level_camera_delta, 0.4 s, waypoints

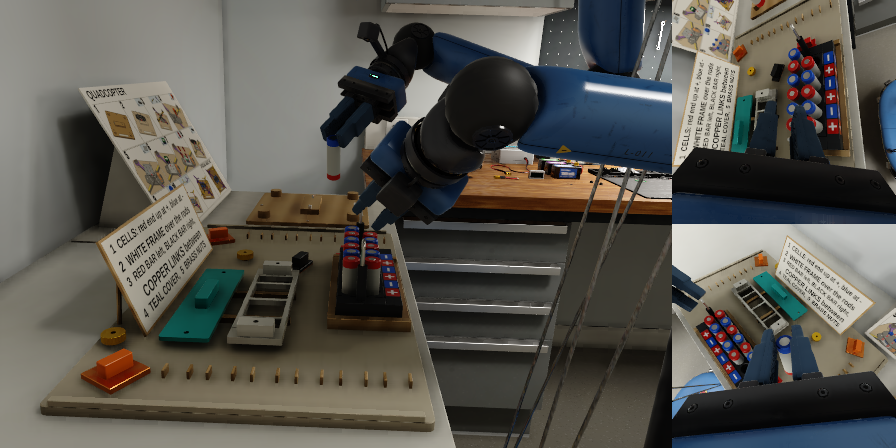R 4 96 803, -57 59 -58, -79 -21 57, 20. L 50 163 612, -36 61 70, 78 61 -13, 20. Base. Camera 312, 1 29 96, 100 -3 0

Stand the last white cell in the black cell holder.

R552503457465534507480 L465498502463542513500 B501500500
